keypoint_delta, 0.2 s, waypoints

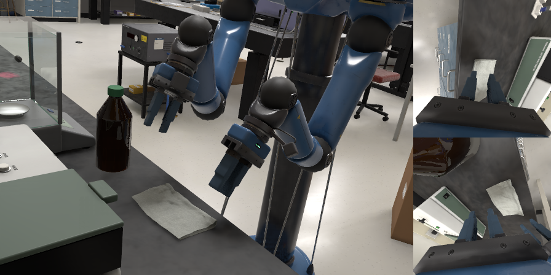R -69 332 858, -28 84 -47, 89 41 20, 26. L 80 414 759, -44 81 -39, -64 -58 -50, 26. Camera 492, 4 38 92, 99 -12 0

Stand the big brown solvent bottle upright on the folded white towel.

R456456547455469489533477445 L500499500501502501501501501
